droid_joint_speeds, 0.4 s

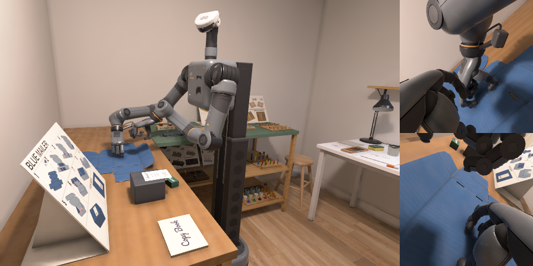R joints 21 38 -35 96 72 -67 -53, 508 -126 2, 1 0 -100, 11 99 0, 28, tips 17 16 108, 27 77 109, 6 44 75, -13 40 66. L joints 10 7 -67 109 -30 -86 63, 406 -97 98, 17 -1 -99, -98 10 -17, 28, tips 17 -15 108, 27 -77 109, 6 -44 75, -13 -40 67. Torso joints 747. Base. Camera 551 1112 452, -37 -89 -25, -93 37 4

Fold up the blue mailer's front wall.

[0.00, 0.00, 0.00, 0.01, 0.00, 0.00, 0.01, 0.59, 0.000, -0.002, 0.000, 0.000, 0.002, 0.002, 0.000, 0.000, 0.000, 0.000, 0.000, 0.000, -0.19, 0.10, -0.20, 0.00, -0.19, 0.06, 0.21, 0.71, 0.000, 0.000, 0.000, 0.000, 0.000, 0.000, 0.000, 0.000, 0.000, 0.000, 0.000, 0.000, -0.001, 0.000, 0.000, 0.000]
